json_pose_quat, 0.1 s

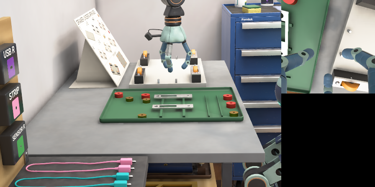R 423 190 852, 1 0 -100, -18 -98 0, 58, tips 0 -37 147, 32 19 146, -32 19 146. Base. Camera 208 1843 1238, 19 -94 -28, -98 -19 -4
{"arm": {"position": [0.423, 0.190, 0.852], "rotation": [0.002, 0.996, -0.088, 0.004], "gripper": 0.058, "thumb": [0.000, -0.037, 0.147], "index": [0.032, 0.019, 0.146], "middle": [-0.032, 0.019, 0.146]}, "base": [0.000, 0.000, 0.000]}

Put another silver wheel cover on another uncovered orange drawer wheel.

{"arm": {"position": [0.429, 0.253, 0.834], "rotation": [-0.003, 1.000, -0.008, 0.004], "thumb": [0.000, -0.037, 0.146], "index": [0.032, 0.018, 0.146], "middle": [-0.032, 0.018, 0.146]}}
